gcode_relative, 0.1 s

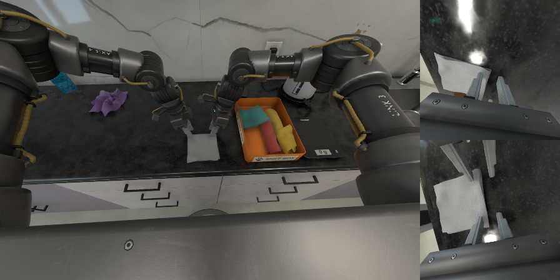R 501 -34 28, -12 29 -95, 99 2 -12, 30. L 501 64 29, -12 -29 -95, 99 -2 -12, 32. Base. Head -3 56. Camera 121 -4 521, 56 -3 -83, -5 -100 0

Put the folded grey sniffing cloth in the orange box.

T1 G91 G1 X-0.2 Y0.1 Z3.0 A-0.1 B-0.8 C-0.2 S35.7
T2 G91 G1 X0.2 Y-0.6 Z2.3 A0.5 B-0.6 C0.0 S36.0
